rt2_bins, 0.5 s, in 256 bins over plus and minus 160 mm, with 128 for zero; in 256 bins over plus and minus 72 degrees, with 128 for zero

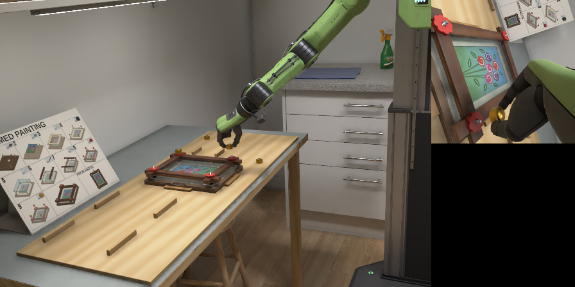R 330 -601 115, -38 -20 -90, 46 -89 0, 10, tips 15 29 124, 16 63 125, 6 44 64, -10 42 57. Base. Camera 1839 111 648, -85 -43 -30, -43 90 -7

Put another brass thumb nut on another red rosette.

0 127 128 128 128 128 128 255 128 128 128 128 128 128 128 128 128 128 128 128 120 128 129
